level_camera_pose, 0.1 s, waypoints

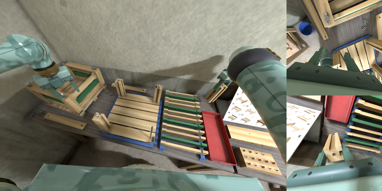R 485 436 421, 0 100 0, -97 0 -23, 44. L -362 351 306, 0 100 0, 79 0 62, 66. Base. Camera 1432, 0 77 64, 100 0 0
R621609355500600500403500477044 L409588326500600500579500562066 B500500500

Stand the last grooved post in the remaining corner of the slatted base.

R618599354500600500403500477034 L410588326500600500578500562066 B500500501
